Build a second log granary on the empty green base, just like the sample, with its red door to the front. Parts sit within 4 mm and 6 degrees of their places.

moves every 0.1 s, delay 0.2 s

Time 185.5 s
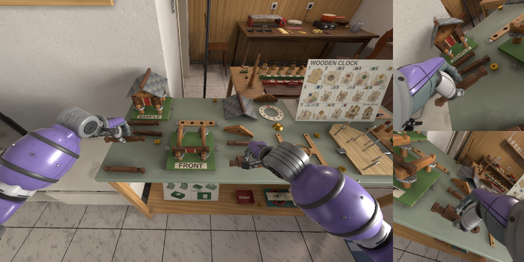C548 R551621319500600500509500600011t514533624i524558625m506559625r490541559e601588241 L425619346499600500498500400011t515467624i523440625m506442625r490457556e399579251 E500548

Ri498488496m500492497r499501499
Lt500482494
R499499501
R495495506
R488491513
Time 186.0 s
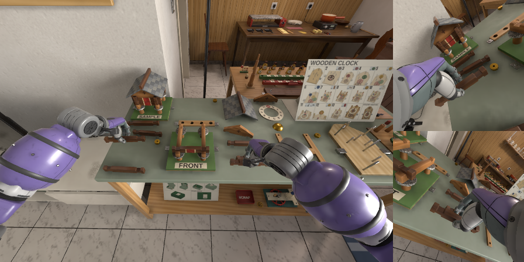C548 R551619319500600500509500600011t514532624i524557626m506559625r489542557e601588242 L425619346499600500498500400011t515467624i523440625m506442625r490457556e399579251 E500548

R478486525e480505533
R469482534 L500500500
R464481540500499501500
R463481541
R464482540501499500500
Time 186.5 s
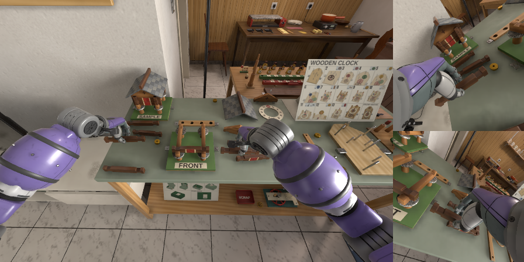C548 R538612333499600500508500600011t514532624i525557626m507559625r489542556e588590260 L425619345499600500498500400011t515467624i523440625m506442625r490457556e399579251 E500548

R463482539501499500500 Lt499482494
R460486536
R457491532501499501500t504520493i497488495r500501499
R452497527501498501500
R450503522
